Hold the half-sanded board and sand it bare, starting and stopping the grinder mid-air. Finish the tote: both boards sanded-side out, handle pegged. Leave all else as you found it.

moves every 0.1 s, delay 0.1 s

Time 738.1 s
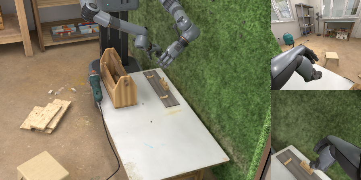C536 R544790737506597523584482551034t517521624i526572624m506572624r487541567e444701710 L544738641447583517538506592036t517480624i526427625m506427625r485426621e564700742

R549504494483506505500
R546503494484505505500
R529502497490504502500
hold
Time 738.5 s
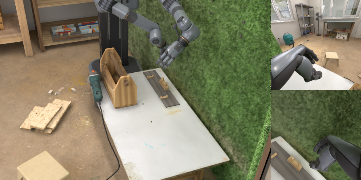C536 R563791735500600502588499547034t517521624i526572624m506572624r487541567e469692720 L545738641447583517538506592036t517480624i526427625m506427625r485426621e564700742

hold
R499500499499500500500
hold
hold
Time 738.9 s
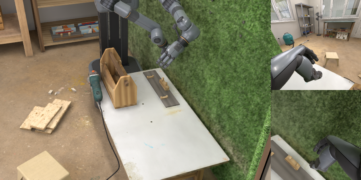C536 R564792734500600500589500546034t517521624i526572624m506572624r487541567e472690722 L544738641447583517538506592036t517480624i526427625m506427625r485426621e564700742

hold
R499503500e500502500 L500503500e500502500
R500509500e500508500 L500509500e500508500
R500515500e500515500 L500515500e500515500
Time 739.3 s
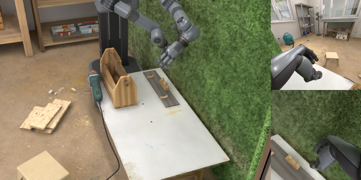C536 R564793734500600500589500546034t517521624i526572624m506572624r487541567e472690723 L544740641447583517539506592036t517480624i526427625m506427625r485426621e564700742

R500521500e500521500 L500521500e500519500
R500524500e500524501 L500524500e498520499
R500523501e501522501 L500522500e498520499
R500520500e500519500 L500520500e500519500
